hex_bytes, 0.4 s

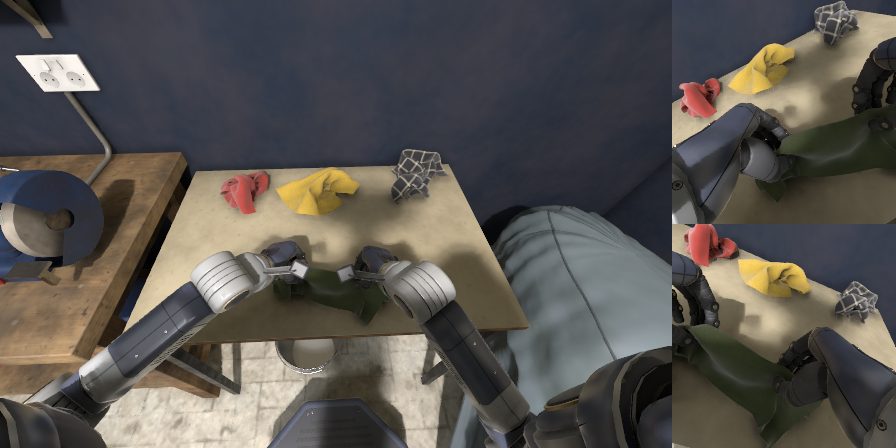R 50 541 291, -30 95 4, 4 -2 100, 8, tips 16 37 122, 21 58 125, 4 61 124, -12 63 122, -28 60 109. L -79 539 301, 31 95 1, -5 3 -100, 6, tips 15 -38 123, 21 -58 125, 4 -59 125, -12 -65 121, -28 -57 109. Base. Head -3 50. Camera 1402, 0 77 64, 100 0 0

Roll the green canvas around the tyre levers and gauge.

82486D72887D81A7A0FBF8018267F38007DB7F48007DE8008007F28007FE7DE80085B7C772B7E780376FFFF80C78C7D87F48467EB80082C7F280081F7F97FF80D800800800800800800
